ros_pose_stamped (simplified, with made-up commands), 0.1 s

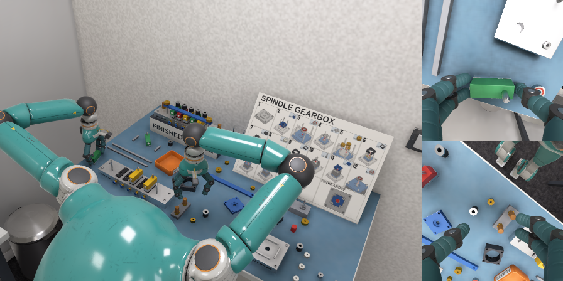R 334 -9 135, 0 0 -100, -65 76 -1, 64, tips 0 -41 145, 12 40 147, -12 40 146. L 363 476 27, 0 0 -100, -95 -31 0, 60, tips 0 39 146, 12 -38 147, -12 -38 147. Base. Camera -378 -455 1014, 69 38 -62, 53 -85 7
right_pose: {position: {x: 0.3345, y: -0.0088, z: 0.1352}, orientation: {x: -0.344, y: 0.939, z: -0.003, w: 0.001}}
right_gripper: {position: 0.0638}
right_thumb: {thumb_x: 0.0000, thumb_y: -0.0411, thumb_z: 0.1454}
right_index: {index_x: 0.0115, index_y: 0.0398, index_z: 0.1466}
right_middle: {middle_x: -0.0115, middle_y: 0.0398, middle_z: 0.1465}
left_pose: {position: {x: 0.3634, y: 0.4756, z: 0.0266}, orientation: {x: 0.809, y: -0.588, z: 0.002, w: 0.001}}
left_gripper: {position: 0.0599}
left_thumb: {thumb_x: 0.0000, thumb_y: 0.0388, thumb_z: 0.1456}
left_index: {index_x: 0.0115, index_y: -0.0382, index_z: 0.1468}
left_middle: {middle_x: -0.0115, middle_y: -0.0382, middle_z: 0.1466}
base: {forward: 0.0000, left: 0.0000, turn_left: 0.000}

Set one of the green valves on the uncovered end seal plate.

right_pose: {position: {x: 0.3347, y: -0.0088, z: 0.1351}, orientation: {x: -0.344, y: 0.939, z: -0.003, w: 0.001}}
right_gripper: {position: 0.0642}
right_thumb: {thumb_x: 0.0000, thumb_y: -0.0415, thumb_z: 0.1454}
left_pose: {position: {x: 0.3634, y: 0.4757, z: 0.0267}, orientation: {x: 0.809, y: -0.588, z: 0.002, w: 0.001}}
left_gripper: {position: 0.0509}
left_thumb: {thumb_x: 0.0000, thumb_y: 0.0338, thumb_z: 0.1456}
left_index: {index_x: 0.0115, index_y: -0.0332, index_z: 0.1468}
left_middle: {middle_x: -0.0115, middle_y: -0.0332, middle_z: 0.1466}
base: {forward: 0.0001, left: 0.0002, turn_left: 0.000}
